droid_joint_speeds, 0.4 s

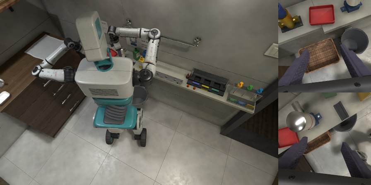R joints 103 12 -90 97 -88 90 150, 442 15 173, 20 1 -98, -88 -44 -18, 82. L joints 37 72 -26 128 -100 77 11, 445 259 149, 43 -31 -85, -59 -81 -1, 75. Torso joints 302. Base. Camera -532 -294 1111, 52 9 -85, 8 -99 -6

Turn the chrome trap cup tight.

done
